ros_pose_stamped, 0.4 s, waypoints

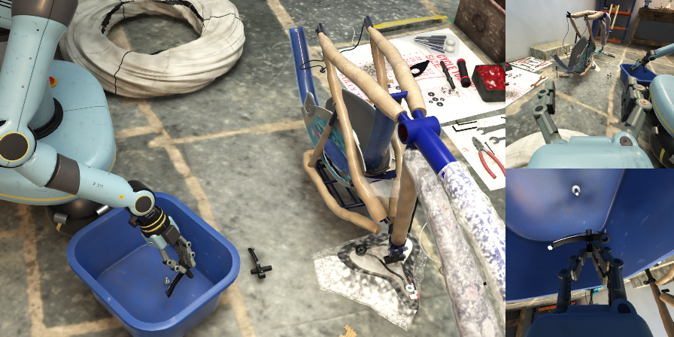R 312 -460 115, 40 -24 -88, 76 62 17, 10. L 470 355 403, 39 -92 -7, -92 -39 7, 104. Camera 96 -1492 1495, 24 67 -70, 96 -29 5
right_pose: {position: {x: 0.3115, y: -0.4604, z: 0.1150}, orientation: {x: 0.433, y: 0.869, z: -0.021, w: 0.239}}
right_gripper: {position: 0.0098}
left_pose: {position: {x: 0.4697, y: 0.3545, z: 0.4029}, orientation: {x: 0.623, y: -0.382, z: 0.556, w: 0.396}}
left_gripper: {position: 0.1040}

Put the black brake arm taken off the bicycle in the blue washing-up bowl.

right_pose: {position: {x: 0.3157, y: -0.4610, z: 0.0520}, orientation: {x: 0.430, y: 0.871, z: -0.023, w: 0.238}}
right_gripper: {position: 0.0000}
left_pose: {position: {x: 0.4690, y: 0.3550, z: 0.4031}, orientation: {x: 0.623, y: -0.382, z: 0.556, w: 0.395}}
